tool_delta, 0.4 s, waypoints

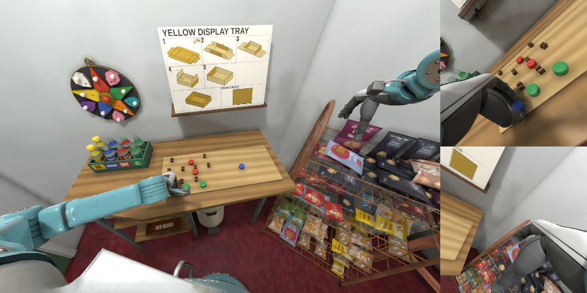R 382 256 354, 0 100 0, 26 0 96, 96, tips 15 -12 123, 21 106 124, 4 106 125. L -195 569 317, 0 100 0, 23 0 -97, 22, tips 15 -28 124, 21 -66 125, 4 -64 126. Base. Camera 594, 0 70 72, 100 0 0

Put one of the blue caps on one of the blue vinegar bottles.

R500500500 L492486467500500498485t501492498i499506499m500503499 B500500500
